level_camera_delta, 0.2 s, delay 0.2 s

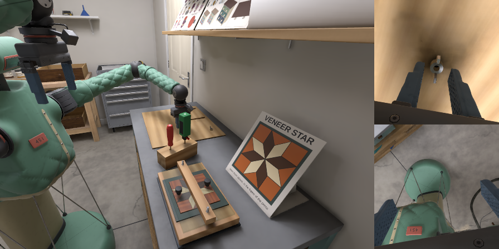R -344 143 472, 0 100 0, -2 0 -100, 110. L -38 510 985, 0 100 0, -86 0 -52, 32. Camera 553, 0 45 89, 100 0 0

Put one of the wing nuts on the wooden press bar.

R500500500500500500500 L500520500500492500500
